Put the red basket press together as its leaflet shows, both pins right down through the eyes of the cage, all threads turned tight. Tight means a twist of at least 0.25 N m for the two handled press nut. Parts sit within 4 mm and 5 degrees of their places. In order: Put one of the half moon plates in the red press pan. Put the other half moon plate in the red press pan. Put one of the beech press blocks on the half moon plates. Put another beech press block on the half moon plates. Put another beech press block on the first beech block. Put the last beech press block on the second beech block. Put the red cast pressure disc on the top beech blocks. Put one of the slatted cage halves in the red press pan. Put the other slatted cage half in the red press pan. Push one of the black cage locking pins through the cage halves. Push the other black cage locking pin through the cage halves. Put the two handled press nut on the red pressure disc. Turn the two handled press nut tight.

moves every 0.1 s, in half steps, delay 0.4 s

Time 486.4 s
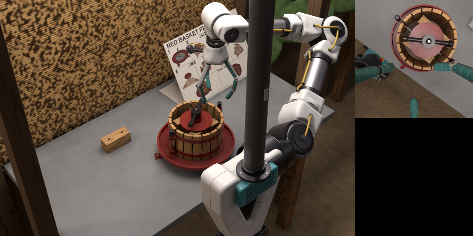C541 R526769591500600500567500574080t500454699i541524699m460523700e613718600

done
